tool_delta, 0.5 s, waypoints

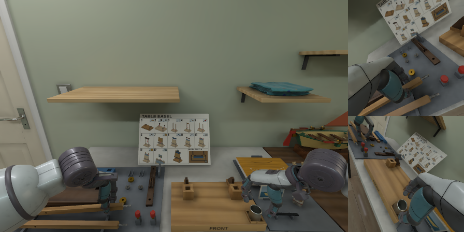R 299 487 427, -2 100 0, -52 -1 86, 54, tips 21 21 153, 34 95 155, 9 96 155. L -248 524 454, 2 99 -16, 4 -16 -99, 12, tips 21 -43 153, 31 -74 155, 6 -76 155. Base. Head 0 20. Camera 1389, 0 34 94, 100 0 0

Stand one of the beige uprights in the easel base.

R434431361498499475500t500500500i500500500 L590563376498537488488t504466485i498523490m500514493 E499500
